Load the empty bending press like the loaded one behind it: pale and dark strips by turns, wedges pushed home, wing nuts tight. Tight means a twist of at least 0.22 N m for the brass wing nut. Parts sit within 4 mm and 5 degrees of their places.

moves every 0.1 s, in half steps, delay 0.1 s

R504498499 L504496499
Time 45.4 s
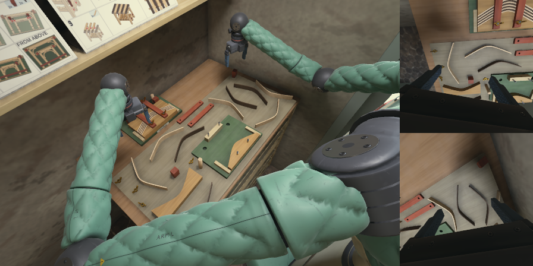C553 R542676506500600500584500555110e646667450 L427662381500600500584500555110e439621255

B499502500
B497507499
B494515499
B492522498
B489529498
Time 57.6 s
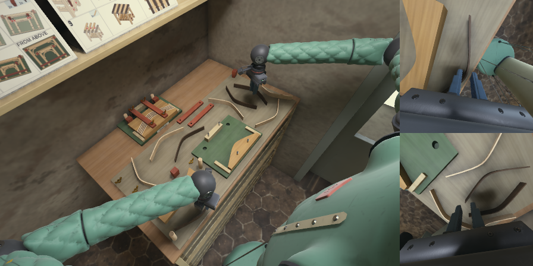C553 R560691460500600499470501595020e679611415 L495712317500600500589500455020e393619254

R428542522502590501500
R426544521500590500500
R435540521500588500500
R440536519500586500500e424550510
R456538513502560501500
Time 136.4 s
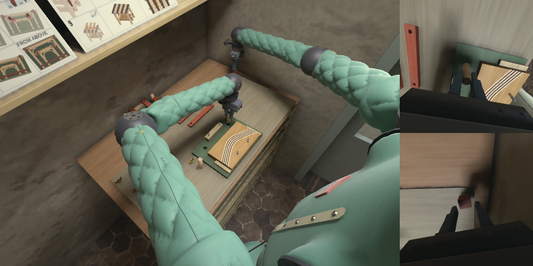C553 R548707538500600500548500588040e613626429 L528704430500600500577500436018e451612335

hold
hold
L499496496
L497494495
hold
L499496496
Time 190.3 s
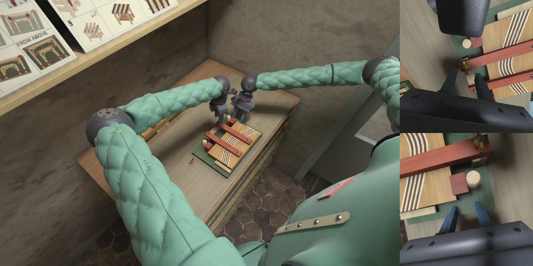C553 R541719434476593471423500564040e669630414 L514698420500600500533500406040e439602329

L404504417500478500500e422496429
L402510412500478500500e423502423
L399510414500478500500e425500418
L403510415498480499500e432502418
L403510415498478499500e433498412
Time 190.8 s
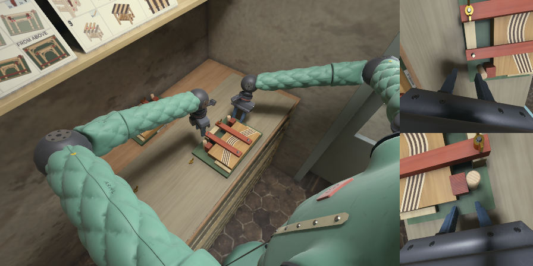C553 R541719434476593471423500564040e669629414 L489700400500600501550501414040e418598310

L402510413500478500500e438502409
L403508415500480500500e443502407
L403510415498480499500e449500409
L401512414498478499500e452498405
L403510415500478500500e457500403
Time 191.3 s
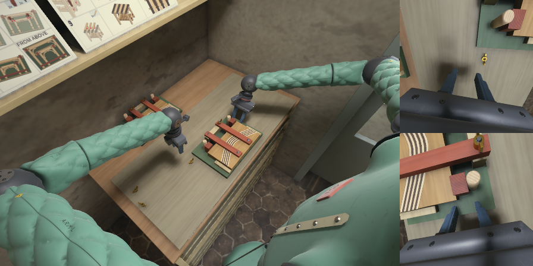C553 R541719434476593471423500564040e669629414 L462703378500600500566500425040e400597284

L405508416500478500500e462496402
L403510415500480500500e467496404
L401510414500480500500
L401510414500478500500
L405510416500478500500e481496406
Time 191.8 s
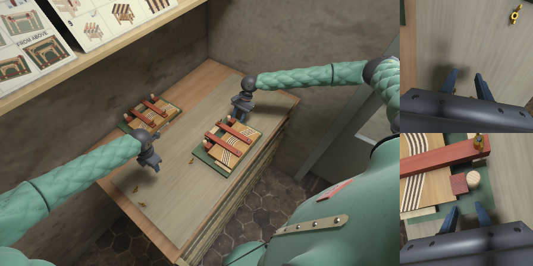C553 R541719434476593471423500564040e669629414 L436706356500600501580500440040e389595255

L405512416497478501500
L419518431497482501500
L446534452500488500500
L477534478
L492524491
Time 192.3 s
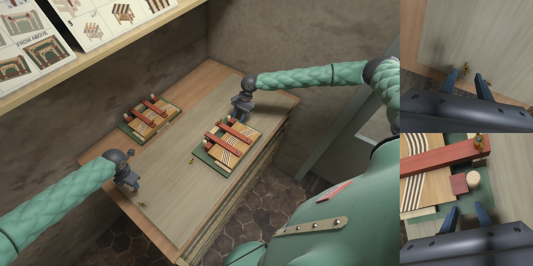C553 R541719434476593471423500564040e669630414 L416712339501600500588500452040e385596233

L500508500
hold
hold
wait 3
L502500501
hold
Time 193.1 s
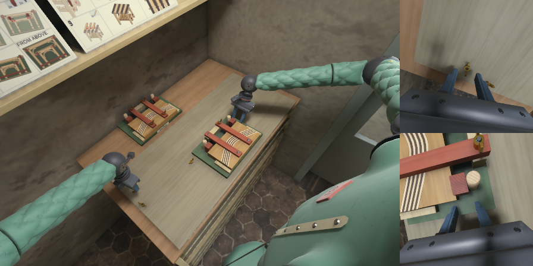C553 R541719434476593471423500564040e669630414 L416715339500600500588500452040e385598233

hold
hold
L504506499500500500492
L506516502
L504524501e504512522
L503526499
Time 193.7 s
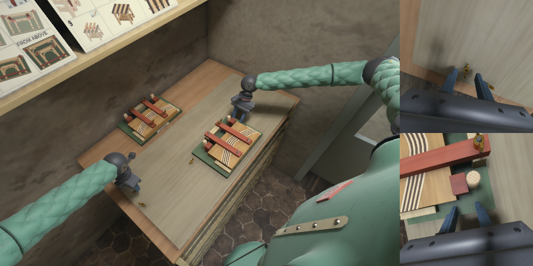C553 R541719434476593471423500564040e669630414 L416717339500600500588500452034e386599234

L501524498
L501522498
L500512500
L501508498
hold
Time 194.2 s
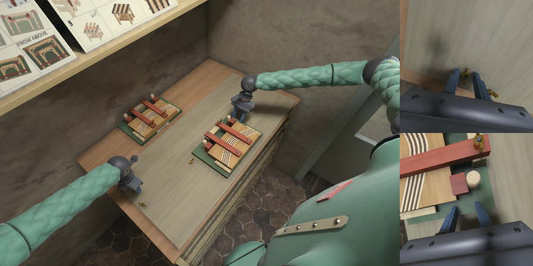C553 R541719434476593471423500564040e669630414 L417723339500600500588500452032e386601236

hold
hold
L500498500500500500468
hold
hold
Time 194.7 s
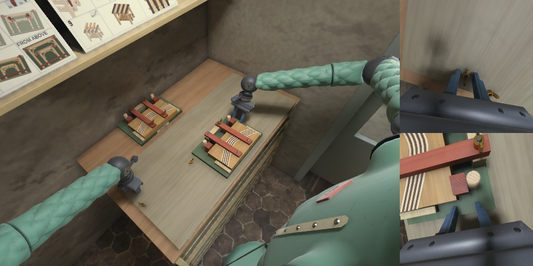C553 R541719434476593471423500564040e669630414 L416723340500600500588500452017e386602236

L503498499
L506484502
L514462509499500502500
L536452526499498502500e501482536
L566460550498494499500e507492565
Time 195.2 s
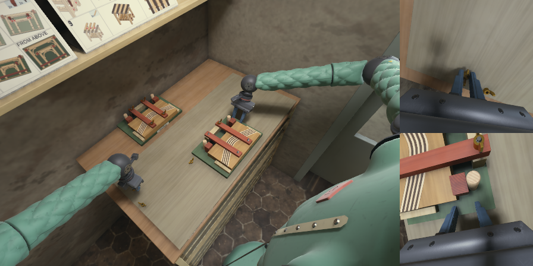C553 R541719434476593471423500564040e669630414 L418719341500600500588500453014e386600236

L587470569498492499500e514508588
L594474574500492500500e519512594
L596474574502492501500e523510595
L596474574500492500500e527508601
L596476574500492500500e531512600
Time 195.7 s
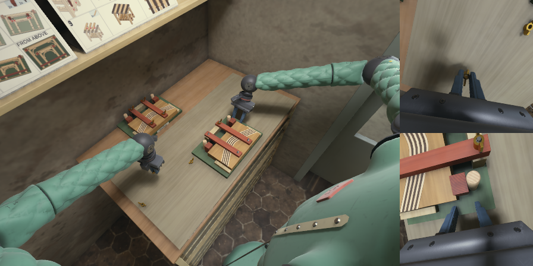C553 R541719434476593471423500564040e669629414 L442711359500600500591500459014e390600256

L592476573500492500500e535516595
L594474574503492499500e539510596
L592476573503494499500
L592474573500494500500
L595474572500492500500e554510597
